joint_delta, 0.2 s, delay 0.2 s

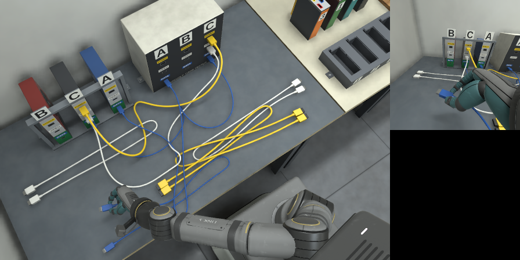R joints -118 26 -66 103 -19 24 110, 370 442 129, 19 62 -76, 95 -30 0, 4, tips 13 27 104, 13 50 105, 5 38 52. Torso joints 443. Base. Camera 85 353 1127, 32 -21 -92, -54 -84 0

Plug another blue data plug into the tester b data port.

R435490342584462526578496t501513495i503486495m500500500 B500500500
